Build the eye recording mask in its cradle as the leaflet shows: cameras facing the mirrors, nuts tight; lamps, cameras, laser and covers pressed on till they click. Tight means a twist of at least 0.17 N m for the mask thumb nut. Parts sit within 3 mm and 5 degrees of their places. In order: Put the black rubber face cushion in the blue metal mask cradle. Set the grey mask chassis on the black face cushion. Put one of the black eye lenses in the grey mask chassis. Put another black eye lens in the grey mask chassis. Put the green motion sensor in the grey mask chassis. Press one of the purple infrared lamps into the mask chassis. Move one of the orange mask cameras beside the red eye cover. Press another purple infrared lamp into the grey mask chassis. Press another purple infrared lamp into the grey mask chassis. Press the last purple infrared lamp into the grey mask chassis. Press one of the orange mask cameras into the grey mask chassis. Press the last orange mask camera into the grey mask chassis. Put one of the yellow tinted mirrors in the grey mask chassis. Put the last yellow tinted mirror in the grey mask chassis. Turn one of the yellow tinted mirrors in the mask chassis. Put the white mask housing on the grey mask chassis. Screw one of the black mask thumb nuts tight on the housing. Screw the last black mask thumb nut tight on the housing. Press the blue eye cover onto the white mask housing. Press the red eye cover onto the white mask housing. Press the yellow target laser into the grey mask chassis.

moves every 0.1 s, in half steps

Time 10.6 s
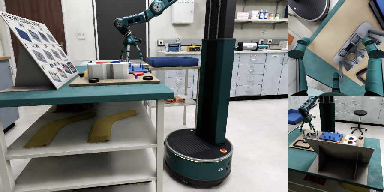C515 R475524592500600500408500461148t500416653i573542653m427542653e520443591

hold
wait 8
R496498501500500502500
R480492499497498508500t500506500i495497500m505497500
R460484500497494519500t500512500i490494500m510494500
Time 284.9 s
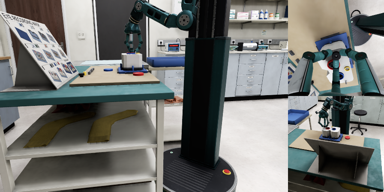C515 R483507545500600500577500436022t500481651i517510652m483510652e553472508

R500500500500600500500
R498500500500622500500
R498500500500626500500
R498500500500624500500
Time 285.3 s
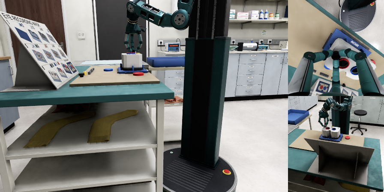C515 R483508545499600499508499400019t500482651i515509651m485509651e545471510

R500500500500610498500t500506498i491495496m509495496
R500498500500566498500t500501499i498499499m502499499
R500500500500508498500t500499500i501500500m499500500
R500500500500444498500
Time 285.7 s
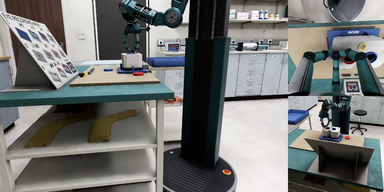C515 R483508545500600500462500408022t500480651i517510652m484509651e537468511

R500500500500400500500
R502500500500380500500
R502500500500378502500
R500500500500378502500
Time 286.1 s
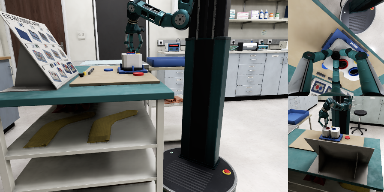C515 R483508545501600499538499407023t500480651i517510651m483510651e548471509

R500500500500392502500t500500501i498499499m502499499
R498498500500434502500t500505499i492496497m508496497
R500500500500488502500t500509496i486492493m514492493
R500500500498552500500t500510495i486492492
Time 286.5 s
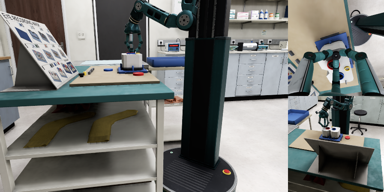C515 R483508545500600500577500436020t500481651i516509651m484509651e553472508

R500500500498600500500m513492493
R498500500500622500500i487493493
R498500500502624500500
R500500500502626500500
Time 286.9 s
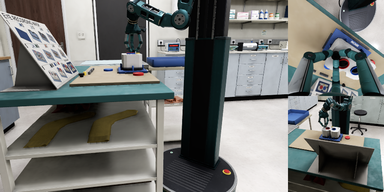C515 R483508545499600499509499400019t500482651i515509651m485509651e545471510

R500498500500610498500
R498498500500564498500
R500500502500522498500
R500498500
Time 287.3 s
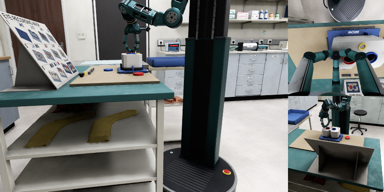C515 R483508545500600500459500409019t500482651i516509651m485509651e537468511

R500498500500500500500
hold
hold
Rt500505498i491495496m508495496
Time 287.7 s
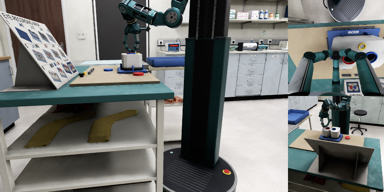C515 R483508545500600500459500409019t500482651i516509651m485509651e537468512

Rt500501499i498499499m502499499
R500500500500486500500t500499500i501500500m499500500
R500500500500442500500
R500500500498400500500
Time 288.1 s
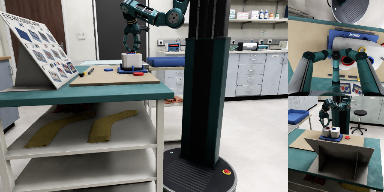C515 R483508545500600499485499401023t500480651i517510651m484509651e539469511

R502500500500382500500
R502500500500380502500
R502500500500378502500
R500500502500392502500t500497501i501501501m498501501
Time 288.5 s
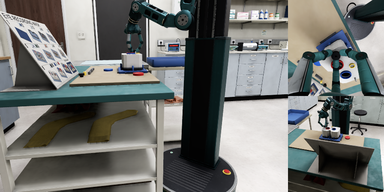C515 R483508545501600499565499424023t500480651i517510651m483510651e551472509

R500500502500434502500t500502499i495497498m505497498
R500500500500486502500t500507498i489494495m511494495
R502500498500552500500t500511496i485491492m515491492
R500500500500600500500
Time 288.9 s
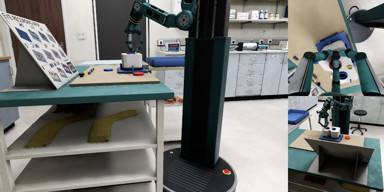C515 R483508545500600499560499420019t500482651i515509651m485509651e552472508

R500500500500622500500t500509496
R500500500500624500500
R498500500500626498500
R498500500500610498500t500506498i492495496m509495496
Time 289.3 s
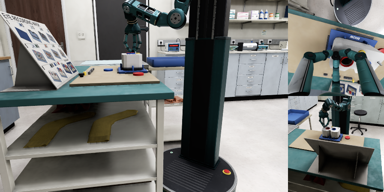C515 R483508545500600499476499403019t500482650i515509651m485509651e541470510

R498498500502566498500t500501499i498499499m502499499
R500498500500508500500t500499500i501500500m499500500
R500500500498444500500t500499500
R500500500498400500500
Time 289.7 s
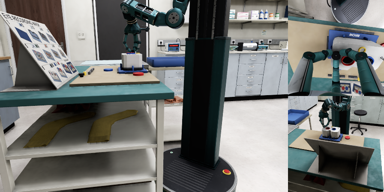C515 R483508545500600499484499401023t500480651i517510651m483510651e539469511

R500500500500380500500
R500500500500378502500
R500500500500378502500
R500500500501392504500t500500501m502499500
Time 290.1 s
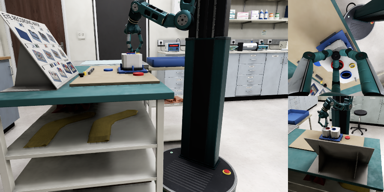C515 R483508545501600499565498424023t500480651i517510651m483510651e550472509

R500500500501432504500t500505499i492496497m508495497
R500500500500488502500t500509496i487492493m514492493
R500500500500552500500t500510495i486492493m514492492
R500500500500600500500
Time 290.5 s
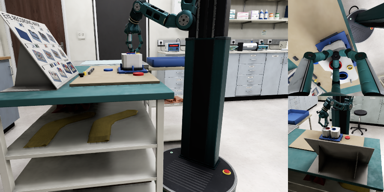C515 R483508545500600499560499420019t500482651i515509651m485509651e552472509

R500500500500622500500
R500500500500624500500
R500500500500624500500
R498498500500610498500t500505498i492495496m509495496
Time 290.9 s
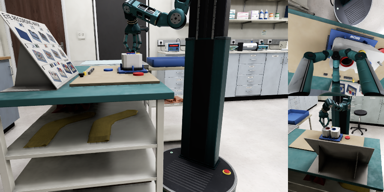C515 R483508545499600499476499403019t500482651i515509651m485509651e542470510

R498498500500564498500t500501499i498499499m502499499
R500498500500508498500t500499500i501500500m499500500
R500500500500444500500
R500500500500400500500
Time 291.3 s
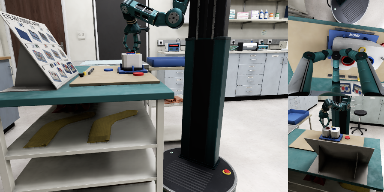C515 R483508545500600499484499401023t500480651i518510651m484510651e539469511

R502500500500380500500
R502500500500378502500
R500500500500378502500
R500500500500392502500t500500501m502499500
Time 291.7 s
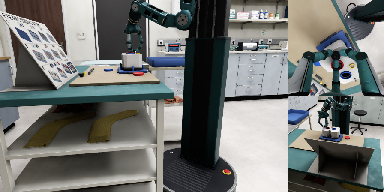C515 R483508545501600500565499424023t500480651i517510651m483510651e551472509

R500500500501434504500t500505498i493496497m508496496
R500500500501488504500t500510496i487493494m514492493
R500500500500552500500
R500500500498600498500t500506497i490495495m510494495
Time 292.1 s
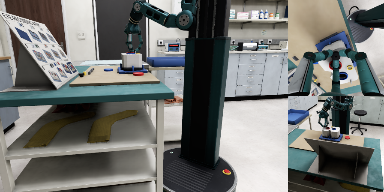C515 R483508545501600499560499420020t500481651i516509651m485509651e552472508

R498500500500622500500t500505498i492496497m509495496
R498500500500626500500t500507497i491495495m510494495
R500498500500626500500t500508497i489494495m512493494
R500498500500610500500t500505498i492495496m508495496
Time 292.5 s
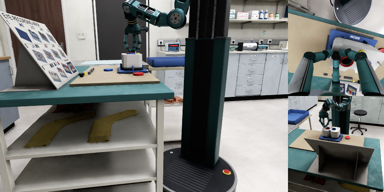C515 R483508545499600499476499403020t500481651i516509651m484509651e541470510

R498500500502564498500t500501499i498499499m502499499
R500500500500508498500t500499500i501500500m499500500
R500500500500444500500
R500500500500400500500
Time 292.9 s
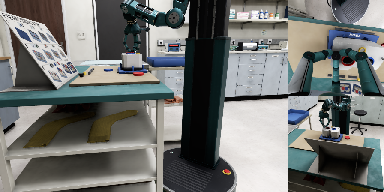C515 R483508545500600500484500401023t500480651i517510651m483510651e539469511

R500500500500380500500
R502500500500378500500
R500500500500378502500
R500498500500392502500t500497501i499499501m498501501
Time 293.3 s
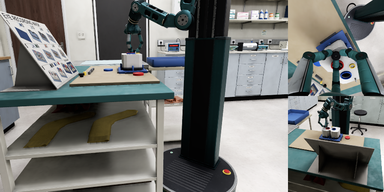C515 R483508545501600500565499424023t500480651i517510651m483510651e551472509

R500498502501434504500t500501500i498499499m503498499
R500500502500488502500t500506498i492495496m509495496
R500502500498552500500t500512495i486492492m516491492
R500500498498600500500t500509496i488493494m514492493
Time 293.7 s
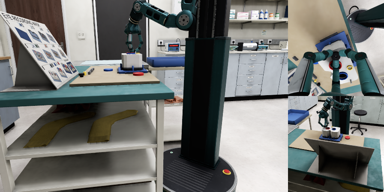C515 R483508545500600499560499420019t500482651i515509650m484509651e552472509

R498500500500622500500t500507497i490494495m512493494
R498500500502626498500t500509496i488493494m513493493
R498500500502624498500
R498500500500610500500
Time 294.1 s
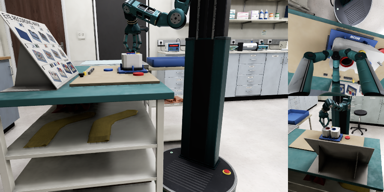C515 R483508545499600500477500403019t500482651i515509650m485509651e541470510

R498498500500566500500
R500498502500524498500
hold
hold
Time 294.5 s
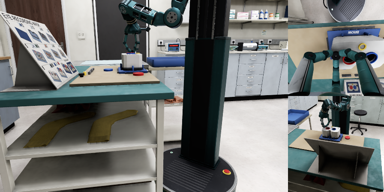C515 R483508545500600500458500409019t500482651i515509651m485509651e537468512

Rt500505498i492495496m509495496
Rt500501499i498499499m502499499
R500500500500486500500t500499500i501500500m499500500
R500500500500442500500
R500500500500400500500
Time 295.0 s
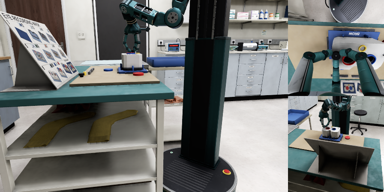C515 R483508545500600499475499403023t500480651i517510651m483510651e539469511

R500500500500382500500
R502500500500378500500
R502500500500378502500
R500500500500392502500t500498501i501501501m499501501
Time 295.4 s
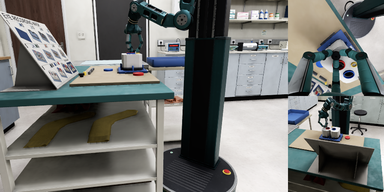C515 R483508545501600499557499418023t500480651i517510651m483510651e551472509

R500500500500434502500t500503500i495497499m506497498
R500500500500488502500t500507497i489494495m512493494
R500500500498552500500t500511495i485492492m515491492
R500500500498600500500
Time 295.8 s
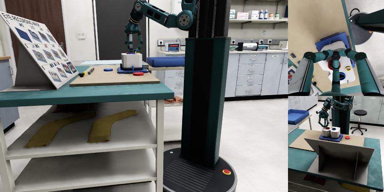C515 R483508545501600499568499427020t500482651i515509651m484509651e552472509

R500500500500622500500i488493493
R500500500502624500500
R498500500500626498500
R498498500500610498500
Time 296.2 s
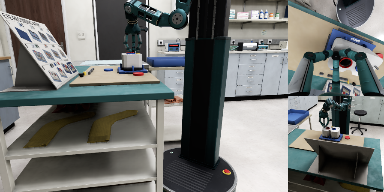C515 R483508545499600499487499401019t500482650i515509651m485509651e542470510

R498498500500566498500
hold
hold
R502498500500500500500t500507497i489494494m512493494
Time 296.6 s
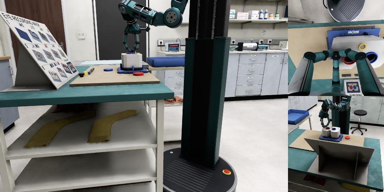C515 R483508545500600499459499409019t500482650i516509651m485509651e537468512

Rt500503499i495497498m506497498
Rt500499500i501500500m499500500
hold
R500500500t500498500i501501500m499501500
Ri501501500m499501500
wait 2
Rt500499500i501501500m498501500
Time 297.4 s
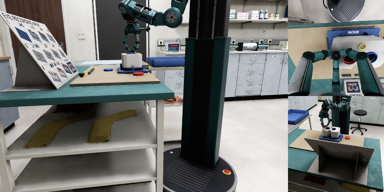C515 R483508545500600500459499409025t500479651i518510651m482510652e537468512

R500500500500474500500t500498501i502501501m497502501
R500500500500436500500t500497501i503502501
R502498500500412500500t500497501
R502498500500408500500
